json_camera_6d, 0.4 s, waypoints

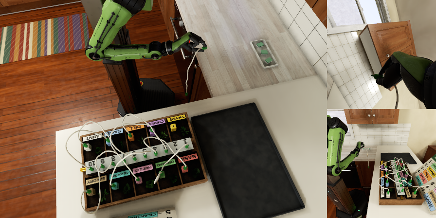R 181 -285 981, 91 40 9, 37 -71 -60, 1, tips 16 35 124, 17 57 125, 6 45 63, -10 43 56. Base. Camera 1934, -2 -43 -90
{"arm": {"position": [0.181, -0.285, 0.981], "rotation": [0.170, -0.580, 0.797, 0.370, -0.712, -0.597], "gripper": 0.001, "thumb": [0.016, 0.035, 0.124], "index": [0.017, 0.057, 0.125], "middle": [0.006, 0.045, 0.063], "ring": [-0.010, 0.043, 0.056]}, "base": [0.000, 0.000, 0.000]}

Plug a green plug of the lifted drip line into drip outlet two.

{"arm": {"position": [0.182, -0.285, 0.981], "rotation": [0.173, -0.578, 0.797, 0.364, -0.715, -0.597], "gripper": 0.000, "thumb": [0.018, 0.052, 0.118], "index": [0.019, 0.040, 0.118], "middle": [0.006, 0.045, 0.063], "ring": [-0.010, 0.043, 0.056]}, "base": [0.000, 0.000, 0.000]}
